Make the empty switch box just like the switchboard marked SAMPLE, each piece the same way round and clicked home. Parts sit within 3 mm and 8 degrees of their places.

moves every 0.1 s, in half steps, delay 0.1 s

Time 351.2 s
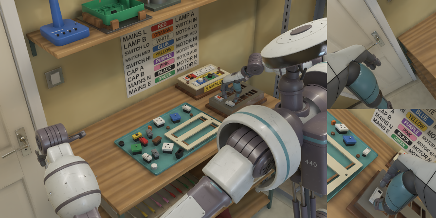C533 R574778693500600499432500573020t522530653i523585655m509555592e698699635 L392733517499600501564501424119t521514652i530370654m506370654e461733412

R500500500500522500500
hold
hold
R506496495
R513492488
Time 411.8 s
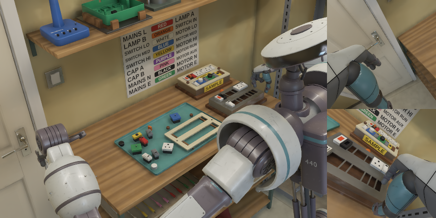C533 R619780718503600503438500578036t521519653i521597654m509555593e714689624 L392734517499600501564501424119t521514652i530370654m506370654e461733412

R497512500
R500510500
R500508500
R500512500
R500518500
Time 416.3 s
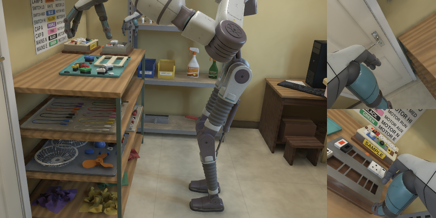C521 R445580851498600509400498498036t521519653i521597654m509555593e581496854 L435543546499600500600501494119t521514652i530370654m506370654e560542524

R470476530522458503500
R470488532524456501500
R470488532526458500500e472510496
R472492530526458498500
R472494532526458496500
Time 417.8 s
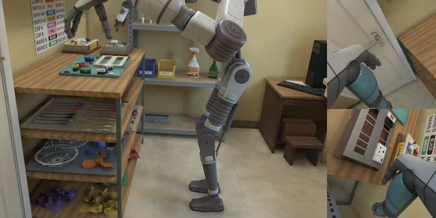C521 R422575878478575562456549425036t521519653i521597654m509555593e551509846 L435543546499600500600501494119t521514652i530370654m506370654e559542524

R472502532535470480500
R472502532535472478500
R470502532535472476500
R470504530535474476500e439496472
R472504528533478478500
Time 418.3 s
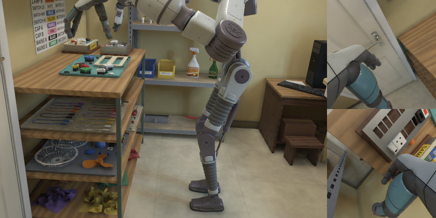C521 R415575887473560575488575436036t521519653i521597654m509555593e536510840 L435543546499600500600501494119t521514652i530370654m506370654e560542524

R476502527531482480500
R483500521525486483500
R485500515521490485500
R489500511515494489500
R494502508510496493500
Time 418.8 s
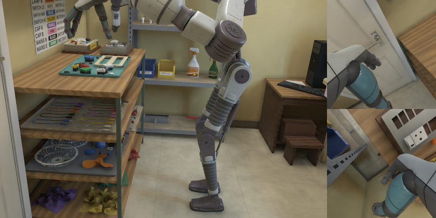C521 R410575892471548582507587451036t521519653i521597654m509555593e526510834 L435543546499600500600501494119t521514652i530370654m506370654e560542524

R498502504
hold
hold
R505496490494504500500 L506500500
R509492477484508501500 L510500499
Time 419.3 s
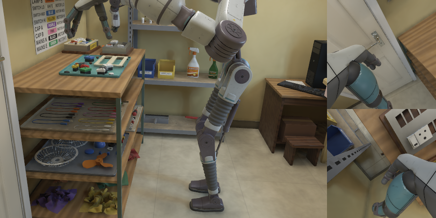C521 R410575892471548583508587452036t521519653i521597654m509555593e525510834 L436543546499600500600501494119t521514652i530370654m506370654e560542524

R518484459472516500500 L518500499
R527478445460522500500 L524498497
R534472430448528499500 L532500498
R541470422440532499500 L538500498
R543470416436534498500 L544500499
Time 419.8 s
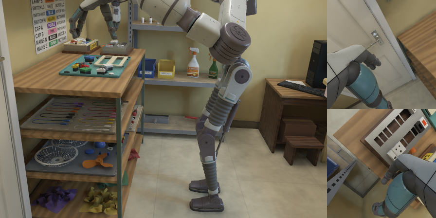C521 R419570874488578561493561421036t521519653i521597654m509555593e529508836 L444543546499600500600501494119t521514652i530370654m506370654e565545524

R543472416436534498500e529496516 L546500499
R545472416434534498500 L548500499
R545472418434534498500 L548500499
R547478419434534498500 L548500499
R549480419438536498500 L544498497
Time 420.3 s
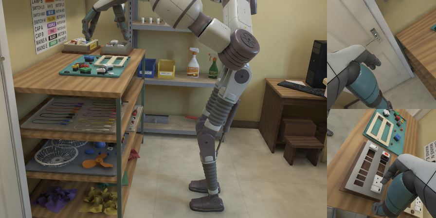C521 R429564853498598518470517406036t521519653i521597654m509555593e540509842 L455543545499600500600501494119t521514652i530370654m506370654e574551527

R555482417458540500500 L540498498
R563488412480542501500e625472547 L536500498
R572490402494546502500 L534500498
R576490394496550500500 L534502496
R574492396496548500500 L528502498
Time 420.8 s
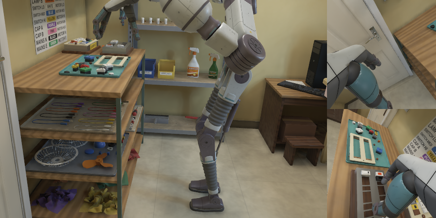C521 R445561829501600502436502423036t521519653i521597654m509555593e569502852 L464543545499600500600501494119t521514652i530370654m506370654e581555529

R565494408496542502500 L520500497
R552496427496534502500 L514500499
R539496442496528502500 L508500500
R529498458496520502500 L504500502
R520500471498512500500
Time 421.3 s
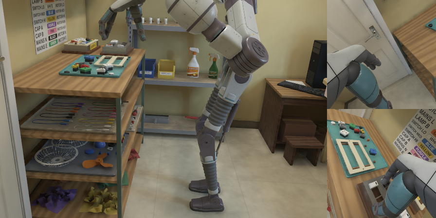C521 R457560811500600500417500445036t521519653i521597654m509555593e585490854 L468543544499600500600501494119t521514652i530370654m506370654e583557530

R511500485498506500500
hold
hold
hold
B499501501
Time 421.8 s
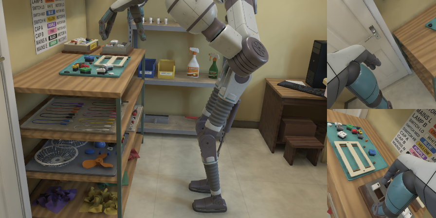C521 R458560809500600499415499447036t521519653i521597654m509555593e587489854 L468543545499600500600501494119t521514652i530370654m506370654e583557530

B493503505
B483508512
B472513521
B461517529
B452521536
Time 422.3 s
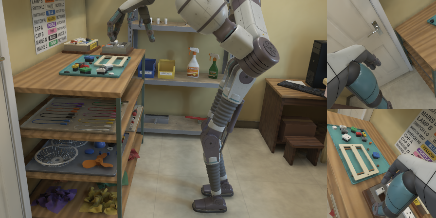C521 R461560797500600499418500442036t521519653i521597654m509555593e587489848 L484543534500600499600500500119t521514652i530370654m506370654e601556525

B445524541
B440526544
B436527547
B435527548
B436527548
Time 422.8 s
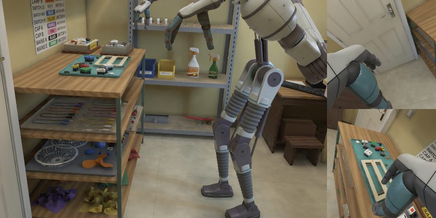C521 R475560761500600499428500430036t521519653i521597654m509555593e591489832 L540543504499600500599501515119t521514652i530370654m506370654e656557515

B439526545
B444524542
B451521537
B459518530
B469514523
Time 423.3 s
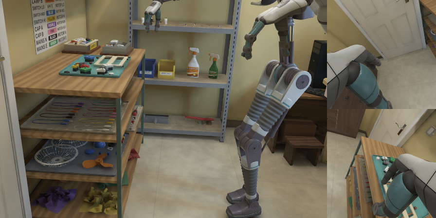C521 R494559730500600500439500420036t521519653i521597654m509555593e597489818 L596543486499600500595501530119t521514652i530370654m506370654e706557513

B480509515
B491504507
hold
hold
hold
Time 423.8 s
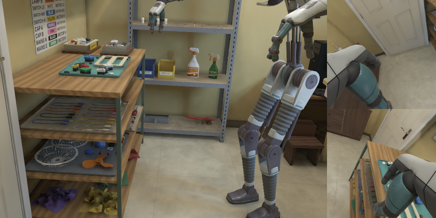C521 R496560726500600499441500419036t521519653i521597654m509555593e599489816 L602543484499600500595501532119t521514652i530370654m506370654e715557514

hold
hold
L504500498
hold
hold
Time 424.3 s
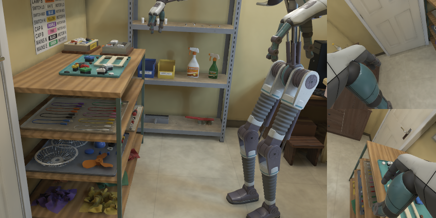C521 R496560726500600499441499419036t521519653i521597654m509555593e599489816 L603543484499600500595501532119t521514652i530370654m506370654e715557514

hold
hold
R502500500 L502502500
R502508500 L502508500
R500520500500500498500e496508500 L500518500500500498500e502510500
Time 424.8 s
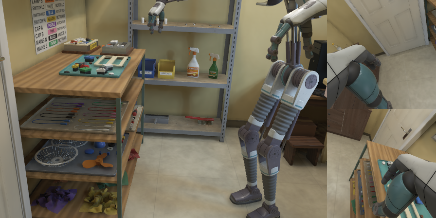C521 R496560726500600499441499419036t521519653i521597654m509555593e599489816 L603543484499600500595501532119t521514652i530370654m506370654e715557514

R500530500e494512500 L498526500e502516498
R500536500e494516500 L498534500e502526496
R500532500500500500500e496514500 L500532498500500500500e502530498
R502540500e494518500 L502542500e502538498
R500544500e494518498 L500544500e500542498
